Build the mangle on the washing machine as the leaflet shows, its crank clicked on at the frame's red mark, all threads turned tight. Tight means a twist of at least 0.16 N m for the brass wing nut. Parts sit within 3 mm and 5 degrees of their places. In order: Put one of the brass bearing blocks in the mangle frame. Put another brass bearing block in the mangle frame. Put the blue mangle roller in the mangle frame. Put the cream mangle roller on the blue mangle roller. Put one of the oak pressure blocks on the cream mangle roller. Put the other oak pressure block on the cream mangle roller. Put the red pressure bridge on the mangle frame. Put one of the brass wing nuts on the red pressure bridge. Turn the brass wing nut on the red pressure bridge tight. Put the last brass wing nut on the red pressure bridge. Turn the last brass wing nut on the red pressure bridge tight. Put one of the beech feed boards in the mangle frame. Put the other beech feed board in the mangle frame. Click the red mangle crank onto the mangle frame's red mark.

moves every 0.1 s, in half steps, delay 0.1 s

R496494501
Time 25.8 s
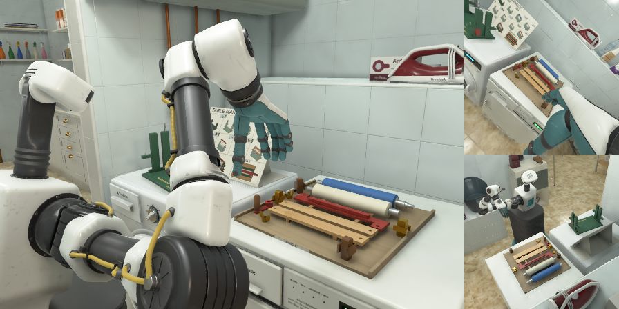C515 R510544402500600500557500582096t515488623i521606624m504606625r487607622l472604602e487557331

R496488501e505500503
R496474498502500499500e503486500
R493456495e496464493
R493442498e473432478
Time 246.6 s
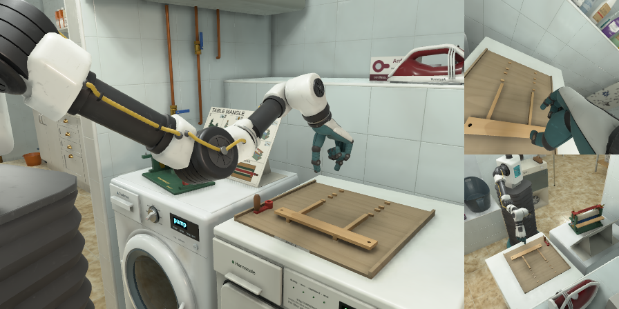C515 R561567463492600500592507539030t515516624i515579625m506543574r490540566l478539560e485540401

R484568492506470487500
R485568490507470485500
R485570490507472485500
R485564493506474487500
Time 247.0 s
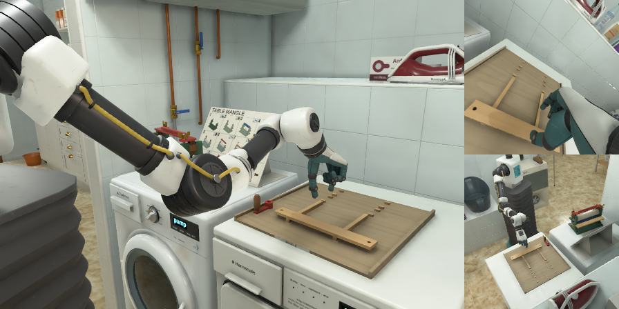C515 R558585461504600504579495560030t515516624i515579625m506543574r490540566l478539560e482550389

R488538495505482491500
R494510498
hold
hold
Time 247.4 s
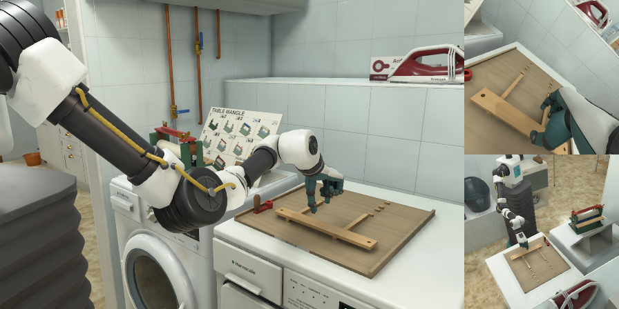C515 R557592461508599507572489568030t515516624i515579625m506543574r490540566l478539560e480554382

hold
hold
R498496499
R500496500
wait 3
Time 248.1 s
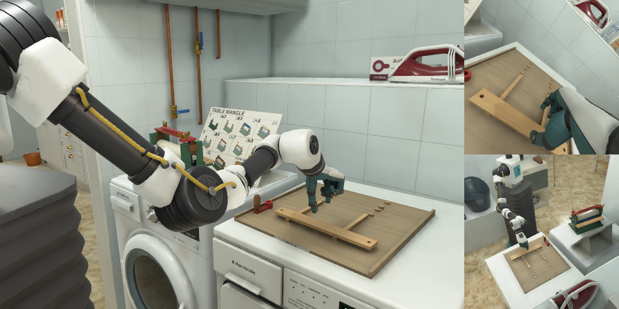C515 R558592461508599507572489568030t515516624i515579625m506543574r490540566l478539560e480554383

R495520496
R497542495500502500500
R498554496
R500546500
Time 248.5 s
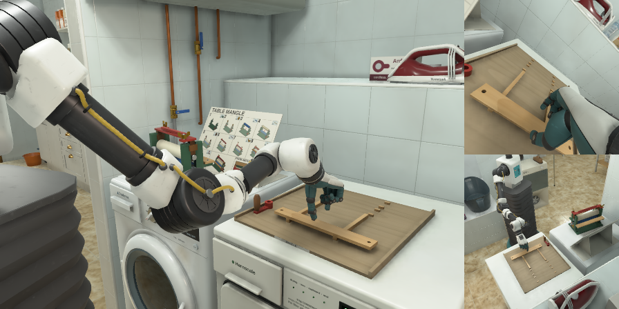C515 R557598460508599507573489567030t515516624i515579625m506543574r490540566l478539560e479555383

R499538502
R499528502
R498514499
hold
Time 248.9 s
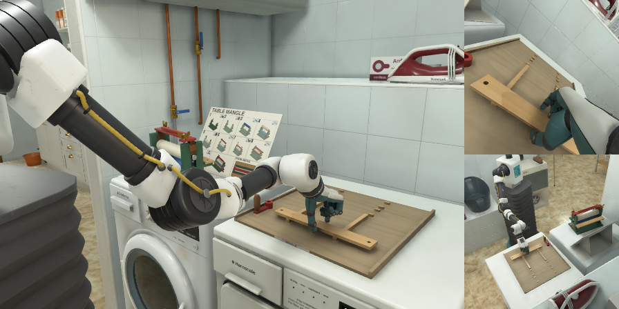C515 R558606461508599507573489567030t515516624i515579625m506543574r490540566l478539560e477556386

hold
hold
Rt500505500i500495500
hold
Ri500495500
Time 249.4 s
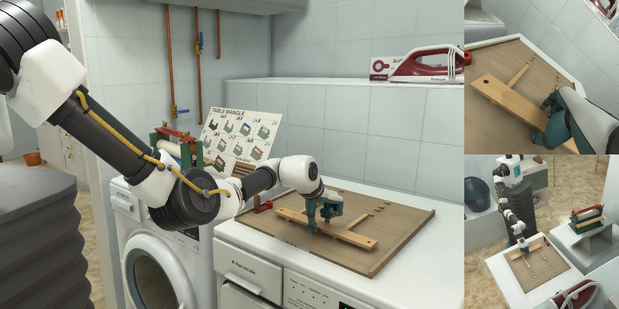C515 R558607460508599507573489567027t515518624i515576625m506543574r490540566l478539560e477556386

Rt500504500i500494500
Ri500494500
Rt500501500i501497500
Rt500508499i501491498m500500498r500500498l500501498
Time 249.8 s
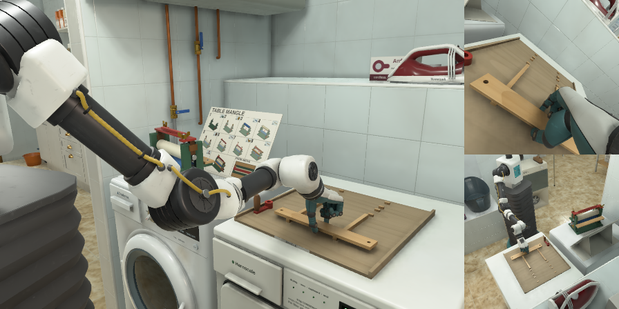C515 R558607460508599507573489567023t515520624i515573626m506543574r490540566l478539560e477556386

Rt501515497i502485496m500500497r500500497l501500497
R498492499t501517496i502484496m500500497r500500497l501501497
R498476499t502519496i502483496m500500497r500500497l501501497
R496452499m500500497r500500497
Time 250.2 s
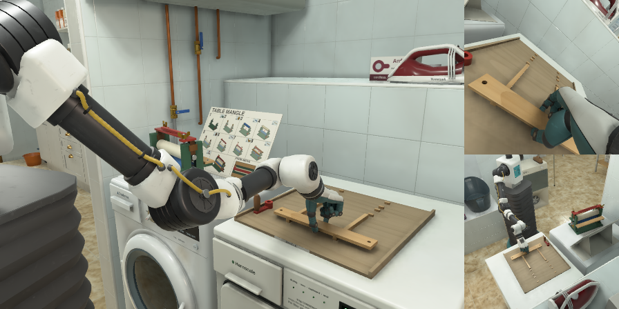C515 R558607460508599507573489567021t515521624i515571625m506543571r490540564l479539557e477556386

R496428499m500500497r500500497l500500498
R494412500500502500500m500500497r500500497l500500498
R488404505500510500500
R478402510501518498500m500500497r500501497l500501498
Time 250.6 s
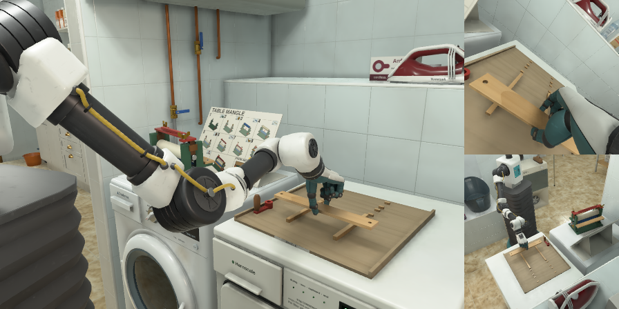C515 R558594461508599507573489567021t515521624i515571625m506544567r490540560l479540554e480555383

R466410516501528498500
R459420521500536497500
R458426522500538497500m500501498r500501498l500501498
R458428522500538497500
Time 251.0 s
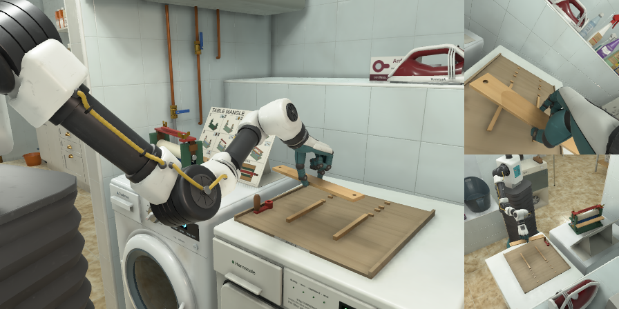C515 R551573464511599506587487548021t515521624i515571625m506544564r490541557l478541552e478555388

R458430522501538496500
R458428522501538496500
R458428522500538497500
R458430522500538497500
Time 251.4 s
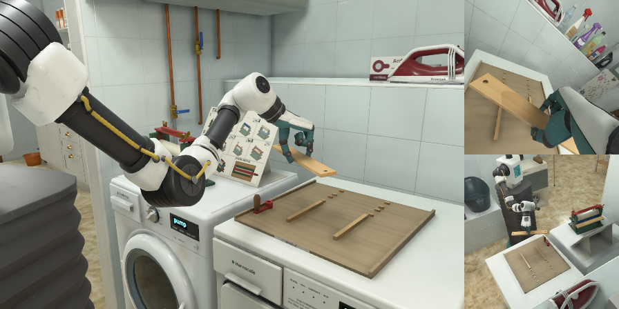C515 R543559469515599503596484522021t515521624i515571625m506545563r490542556l478542551e470553403

R458430522500538497500
R462434520501536498500
R476456514501522498500
hold
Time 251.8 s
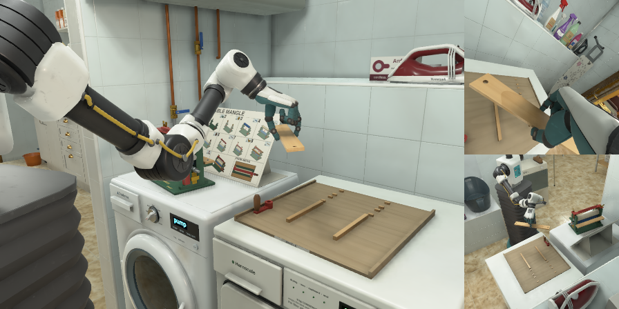C515 R535545474517599500598483496021t515521624i515571625m506545563r490542556l478542551e463546419

hold
hold
hold
hold
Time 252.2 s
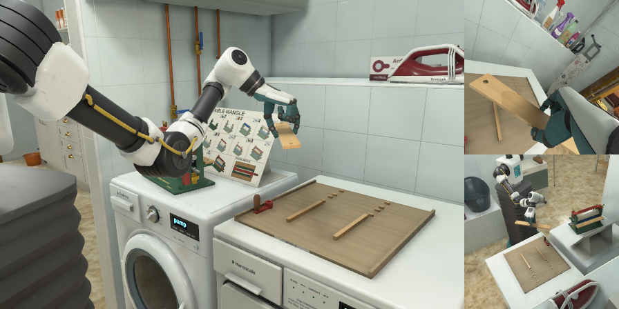C515 R535545473517598499598483494021t515521624i515571625m506545563r490542556l478542551e462544420

R494496500
hold
hold
hold
B501500503
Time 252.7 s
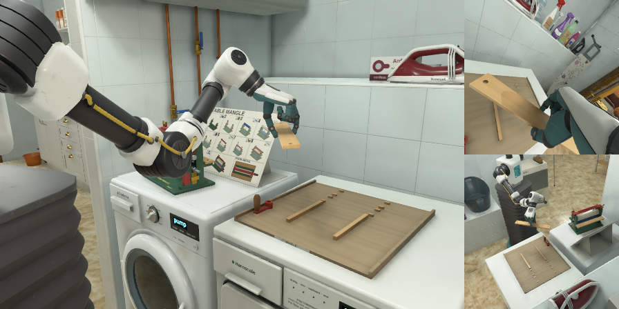C515 R535545474517598499598483495021t515521624i515571625m506545563r490542556l478542551e462544421

B502502511
B504504523
B506506535
R495496503 B508509547
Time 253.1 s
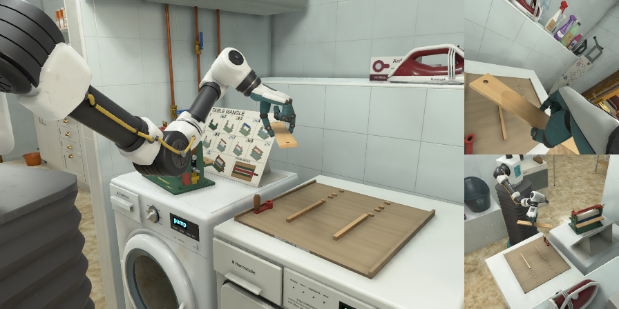C515 R531545479517599500598483498021t515521624i515571625m506545563r490542556l478542551e460544424

B509511556
B511512564
B512512570
B512513575
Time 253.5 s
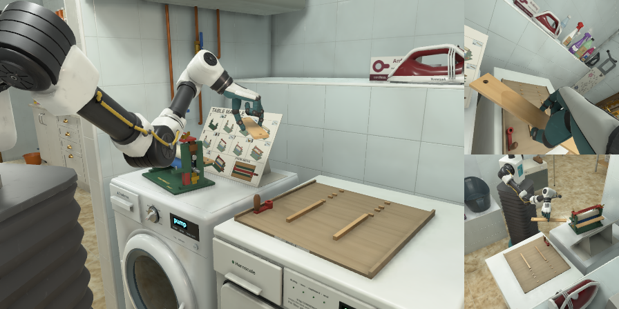C515 R510545508517598503597483514021t515521624i515571625m506545563r490542556l478542551e450544441

B512514577
B513515577
B512514575
B511513571
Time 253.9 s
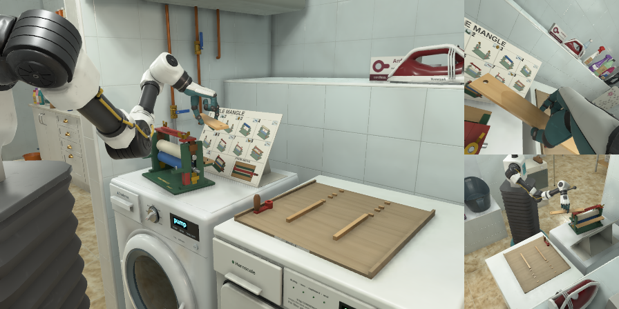C515 R475545540516598506592483536021t515521624i515571625m506545563r490542556l478542551e431544462

B511512564
B510510556
B508508547
B506506537
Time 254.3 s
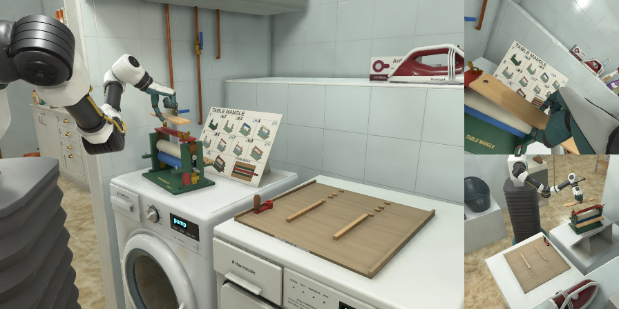C515 R441545559515598509584483552021t515521624i515571625m506545563r490542556l478542551e411544476

B504504525
B502502513
hold
hold
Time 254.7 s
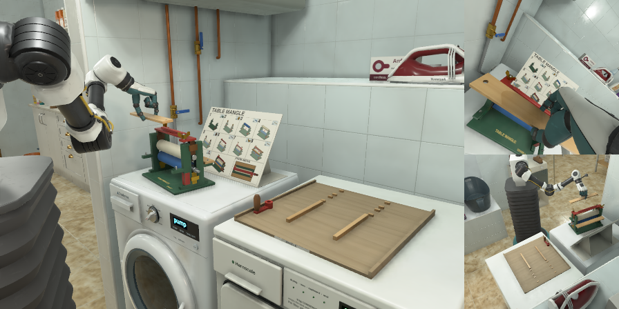C515 R422545568514598511578483560021t515521624i515571625m506545563r490542556l478542551e402545480

hold
hold
hold
R508528499
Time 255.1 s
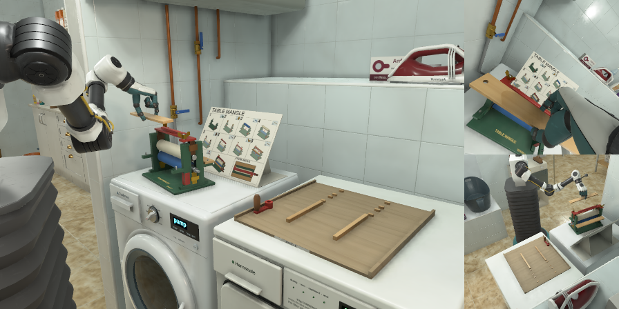C515 R422545567514598511578483560021t515521624i515571625m506545563r490542556l478542551e402544480

R518562499500502500500
R518586497
R508590499
R502590500
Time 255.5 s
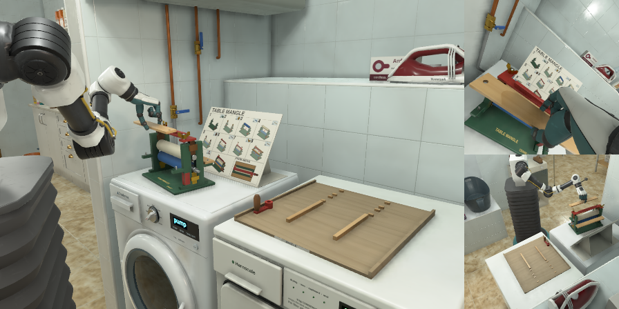C515 R425557568514599510579483559021t515521624i515571625m506545563r490542556l478542551e405549476

R502582502
R507572503
R511560506
R509544505
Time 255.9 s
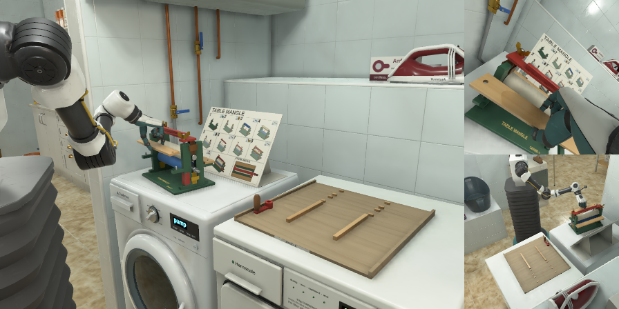C515 R426574568514599510579483559021t515521624i515571625m506545563r490542556l478542551e407554472

R502530500
R497514496
R497502496
hold
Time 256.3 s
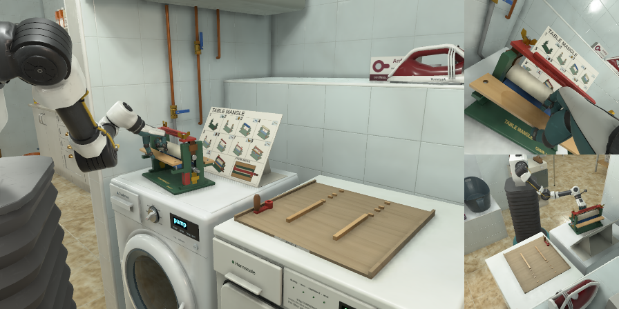C515 R427584570514599510579483559021t515521624i515571625m506545563r490542556l478542551e407555470

hold
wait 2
R500492498
hold
hold
